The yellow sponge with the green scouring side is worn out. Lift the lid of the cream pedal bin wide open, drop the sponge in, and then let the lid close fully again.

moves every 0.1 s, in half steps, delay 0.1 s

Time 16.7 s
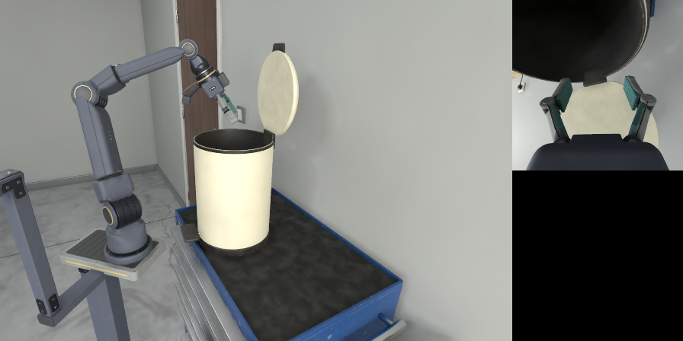C522 R484544477559580508495493600080e387533455

R520454570498524476500
R523456562501524476500
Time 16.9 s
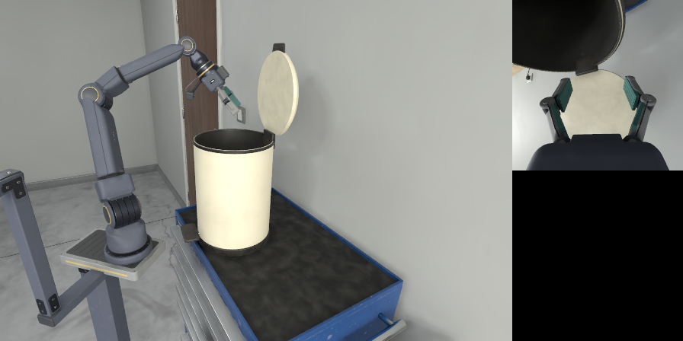C522 R486539485567574501504495600080e390536462

R526458556499524474500
R533460548499524474500
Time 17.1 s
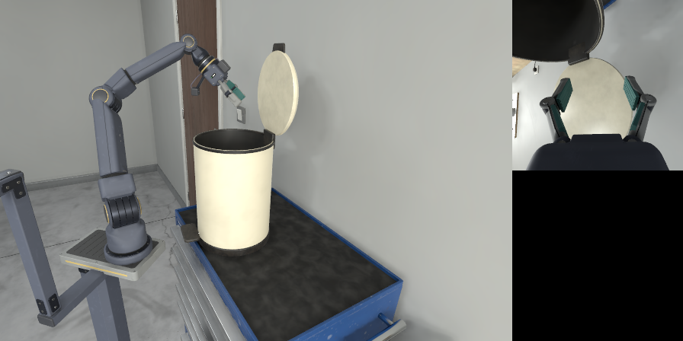C522 R489534492573568494513494599080e394539469

R538462539499524474500
R541468523501524473500
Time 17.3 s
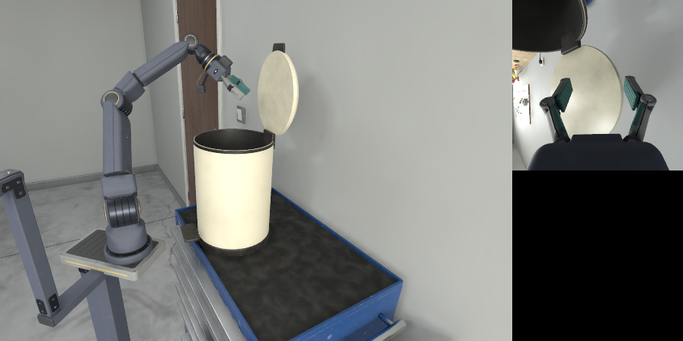C522 R492531496577562488520494598080e396541473

R545476510501522473500
R545482494501520476500e526508512
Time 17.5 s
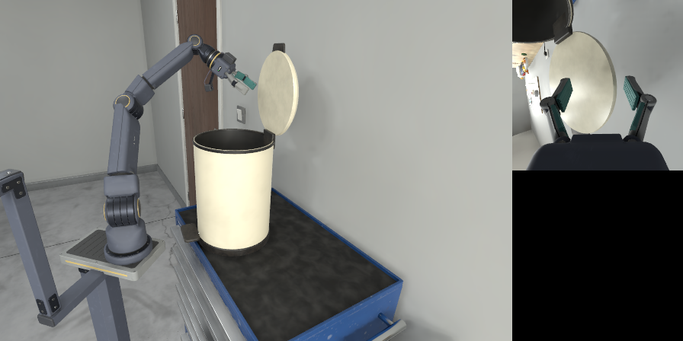C522 R496527499581555480529491595080e402544478

R541488484503518479500e512488487
R530492483503510485500e501488486
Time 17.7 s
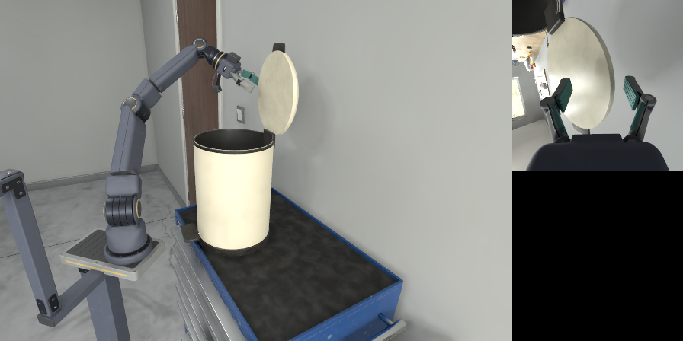C522 R501525498584547474536489593080e405545480

R518496487501506489500e497498497
R508500494
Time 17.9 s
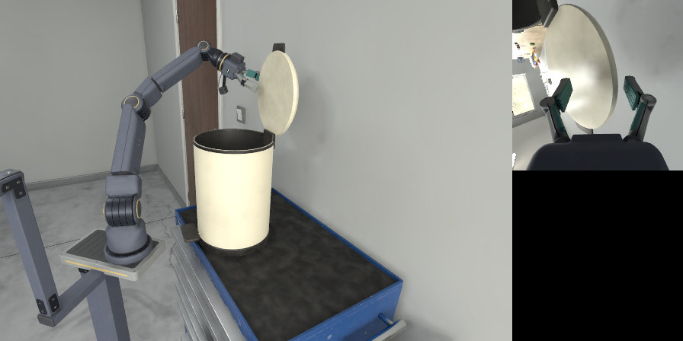C522 R505524496586542470539485591080e406544479

hold
hold
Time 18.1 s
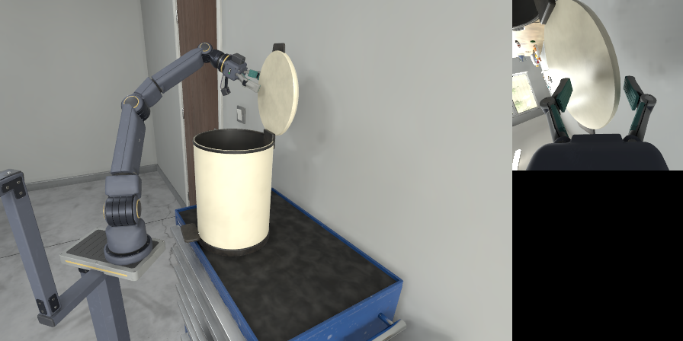C522 R506524495586540469540484590080e406544479

hold
R492500494
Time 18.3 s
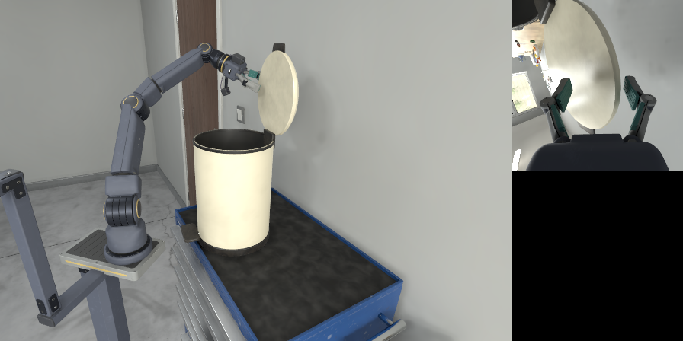C522 R506524495586540469540484590080e406544479

R481500487
R466502479
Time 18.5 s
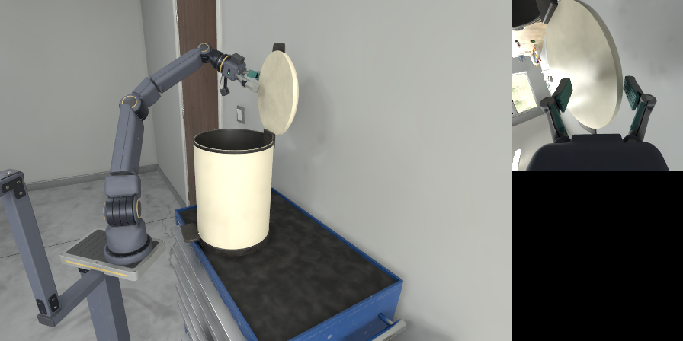C522 R505525494586540469540484590080e405544478

R451506473
R439510468
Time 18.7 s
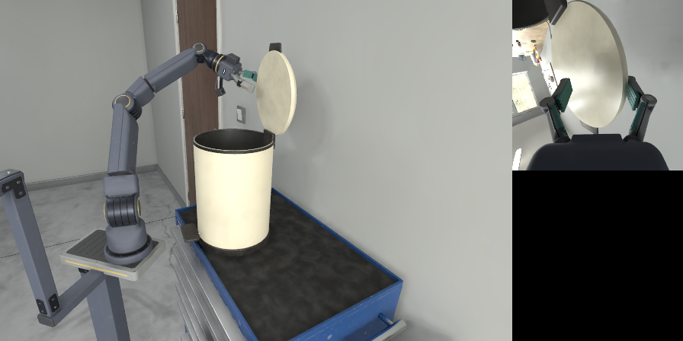C522 R500525492587540470539484591080e400543477

R435512466501500502500
R438510463510500502500
